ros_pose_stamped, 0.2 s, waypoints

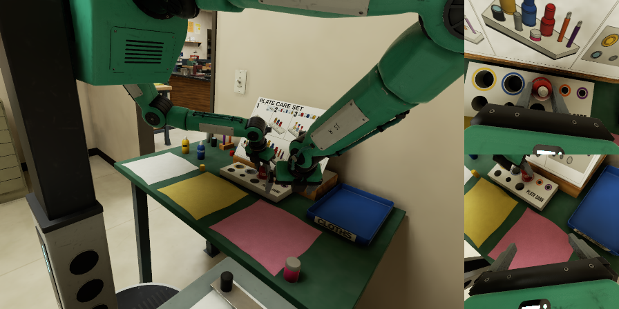R 356 -355 146, 40 38 -83, 71 -71 1, 110. L 545 -129 65, 41 1 -91, 1 -100 -1, 38. Base. Camera -232 -664 507, 68 63 -38, 69 -72 6
right_pose: {position: {x: 0.3563, y: -0.3545, z: 0.1456}, orientation: {x: -0.883, y: -0.369, z: -0.270, w: 0.105}}
right_gripper: {position: 0.1100}
left_pose: {position: {x: 0.5454, y: -0.1290, z: 0.0650}, orientation: {x: -0.978, y: -0.002, z: -0.208, w: 0.003}}
left_gripper: {position: 0.0379}
base: {forward: 0.0000, left: 0.0000, turn_left: 0.000}

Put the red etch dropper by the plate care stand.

right_pose: {position: {x: 0.3565, y: -0.3540, z: 0.1459}, orientation: {x: -0.884, y: -0.369, z: -0.268, w: 0.104}}
left_pose: {position: {x: 0.5453, y: -0.1293, z: 0.0632}, orientation: {x: -0.978, y: -0.002, z: -0.207, w: 0.003}}
left_gripper: {position: 0.0496}
base: {forward: 0.0006, left: -0.0004, turn_left: 0.000}
